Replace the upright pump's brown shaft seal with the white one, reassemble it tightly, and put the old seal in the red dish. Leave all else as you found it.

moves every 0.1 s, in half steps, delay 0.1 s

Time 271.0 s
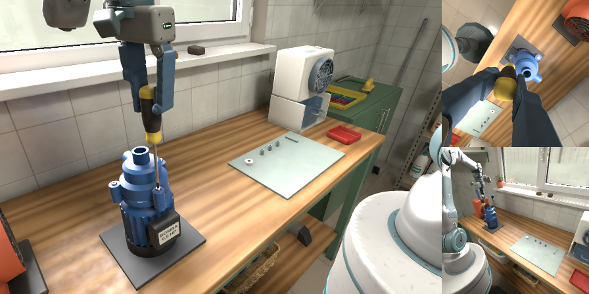C529 R467542355501600500407501537028e557453338

R494498479499380502500
R500498477499380502500
R504498478499380502500
R508498479498380501500
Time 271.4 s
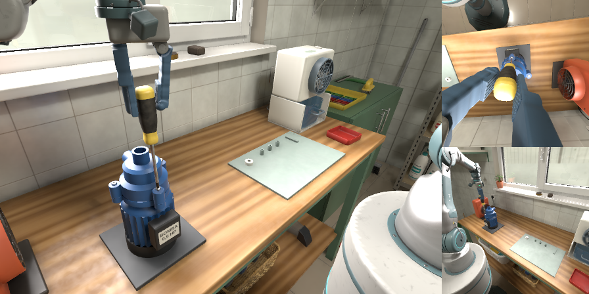C529 R465542352501600501411502454028e556453337

R511498482498382501500
R516498485498382501500
R519498488498382499500
R522498491499380498500
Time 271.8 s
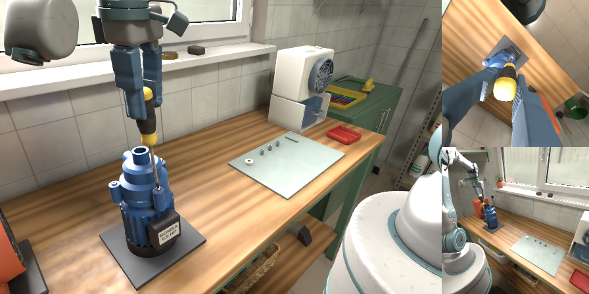C529 R467542348500600501477501403028e559452336

R523500493499380498500
R523500500499380498500
R522500504501382496500
R519500509501382498500
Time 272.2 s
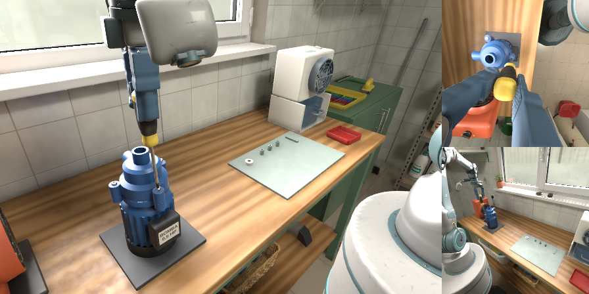C529 R471542347499600500560501420028e563450335

R518500511503382497500
R515500516504380499500
R512500519504380499500
R506500521504382499500
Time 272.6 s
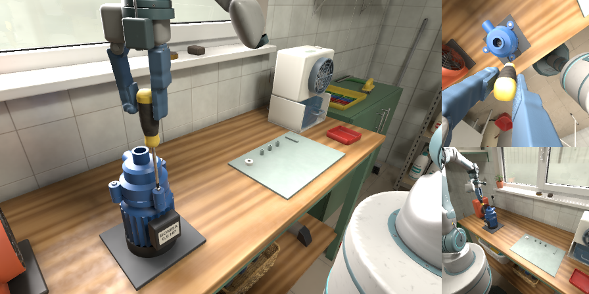C529 R474542350499600499600500493028e565450336

R502500520504382499500
R496500516504382501500
R495500512504388501500
R495500506503428503500
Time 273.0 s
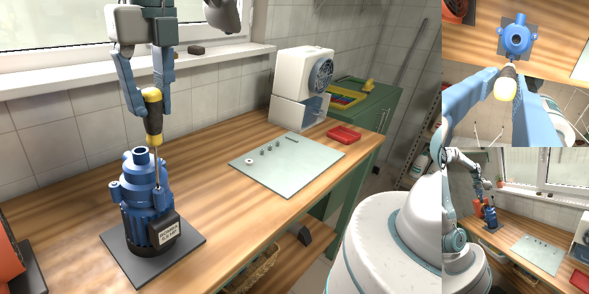C529 R474542354501600498570501572028e564450337

hold
hold
R502500499501500502500
hold
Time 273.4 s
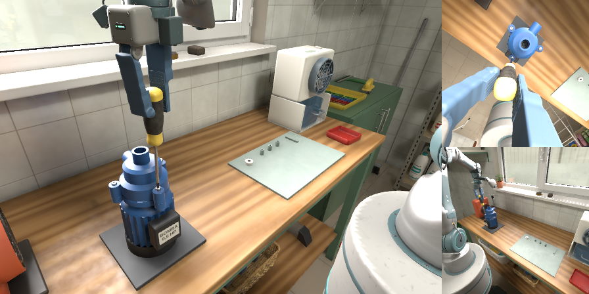C529 R474542354501600500544500590028e563450337

hold
R503492497501512502500
R505486494501526502500
R509486487501564502500
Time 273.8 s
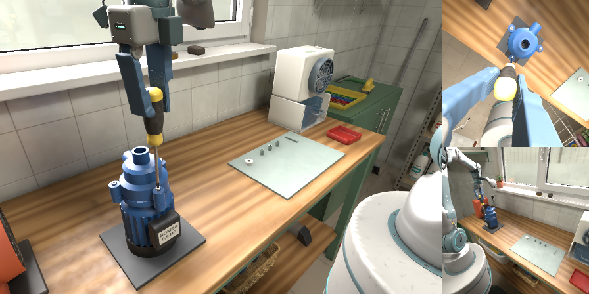C529 R474542354500600500548500588028e564450337

R511492480500600500500
R507496475500620500500
R500496477498622501500
R494496481498622501500
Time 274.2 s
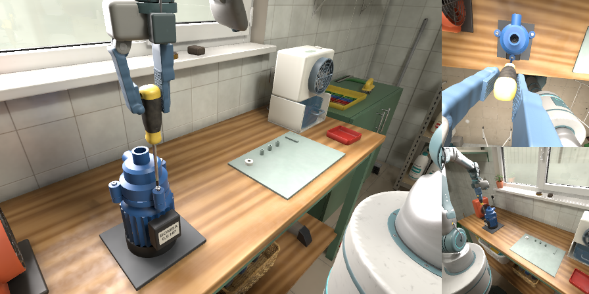C529 R475541351500600501589500545028e565449336

R491496484498624501500
R487498485498624501500
R484498488499624502500
R482498495499622502500
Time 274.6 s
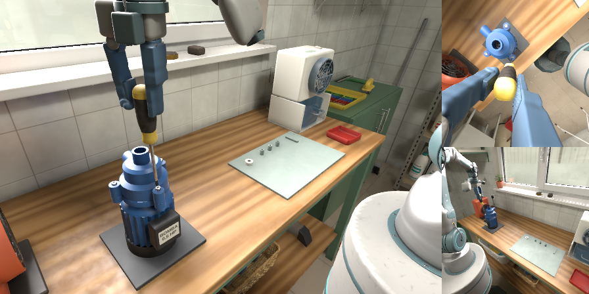C529 R472541348500600500591500458028e563450335

R481496499499622502500
R483496505499624502500
R486496508499624502500
R489496512499624502500
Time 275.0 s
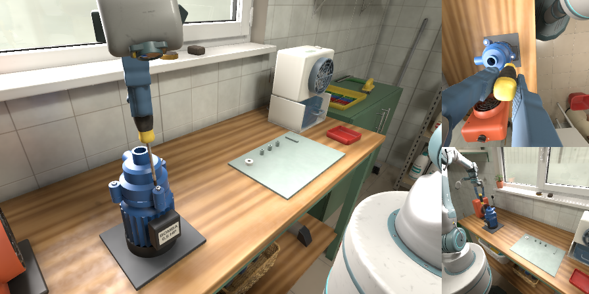C529 R468541348501600500524500403028e559452335

R491496513499622502500
R494498516501622502500
R497498520501624502500
R504496520501624502500
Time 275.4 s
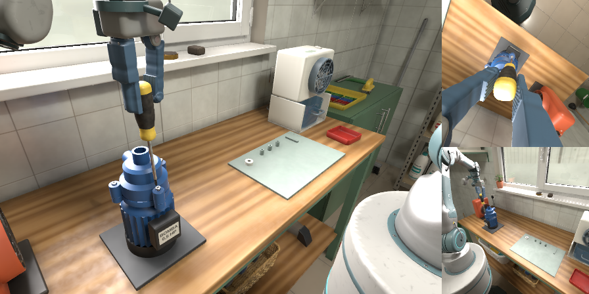C529 R465541351501600500440500420028e557453337

R508496519501622502500
R513496515501622502500
R514496513501620502500
R517498508501612502500
